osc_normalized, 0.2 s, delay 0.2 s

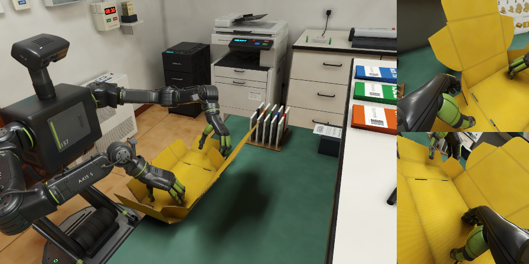R 553 -68 817, 1 1 -100, 86 51 1, 72, tips 15 3 125, 21 90 125, 4 90 126, -13 90 122, -28 92 108. L 605 169 859, -18 -47 -87, -97 25 7, 71, tips 15 -4 125, 20 -90 125, 4 -90 125, -13 -90 122, -28 -92 108. Base. Camera 966 -601 1460, -40 76 -52, 90 44 -5

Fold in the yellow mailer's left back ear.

[0.000, 0.000, 0.000, 0.000, 0.000, 0.000, -0.44, 0.000, 0.000, 0.000, 0.000, 0.000, 0.000, 0.000, 0.000, 0.000, 0.000, 0.000, 0.000, 0.000, 0.000, 0.000, -0.011, -0.113, -0.003, 0.002, -0.018, -0.024, -0.48, 0.000, 0.000, 0.000, 0.000, 0.000, 0.000, 0.000, 0.000, 0.000, 0.000, 0.000, 0.000, 0.000, 0.000, 0.000, 0.000, 0.000, 0.000]
